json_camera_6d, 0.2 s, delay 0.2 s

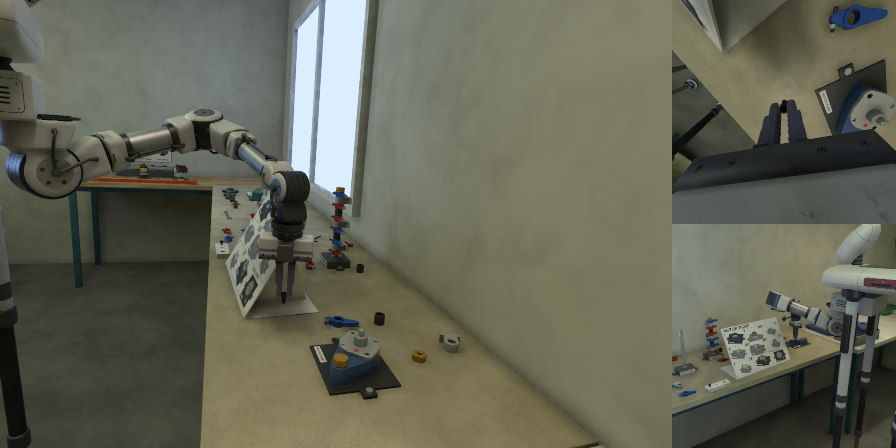R -112 142 866, -8 97 23, 100 7 6, 11. Base. Camera 456, 7 -97 -22
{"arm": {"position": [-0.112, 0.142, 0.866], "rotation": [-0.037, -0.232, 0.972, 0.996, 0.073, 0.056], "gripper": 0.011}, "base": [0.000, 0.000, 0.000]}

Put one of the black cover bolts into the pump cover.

{"arm": {"position": [0.010, 0.163, 0.840], "rotation": [-0.362, -0.236, 0.902, 0.929, -0.011, 0.370], "gripper": 0.000}, "base": [0.000, 0.000, 0.000]}
